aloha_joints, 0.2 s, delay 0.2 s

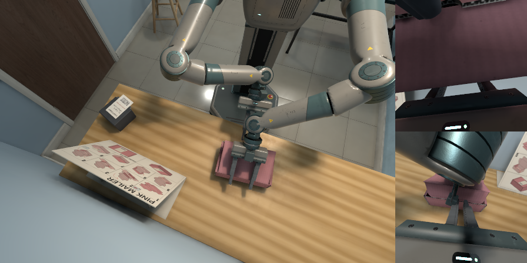R joints 78 17 -107 122 20 -98 110, 613 -16 939, 79 -1 -61, -1 -100 0, 14. L joints 92 7 -124 84 37 -58 -72, 800 -6 908, 75 -1 -66, 2 100 0, 70. Torso joints 754. Base. Camera 954 -107 1753, -37 -13 -92, -24 97 -5
[1.603, 0.117, -2.162, 1.473, 0.651, -1.012, -1.255, 0.54, 1.361, 0.301, -1.861, 2.124, 0.350, -1.706, 1.919, 0.11, 0.754, 0.000, 0.000, 0.000]

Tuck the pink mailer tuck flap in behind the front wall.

[1.594, 0.120, -2.170, 1.500, 0.554, -1.055, -1.190, 0.54, 1.388, 0.557, -1.936, 2.342, 0.268, -1.676, 1.914, 0.11, 0.754, 0.000, 0.000, 0.000]
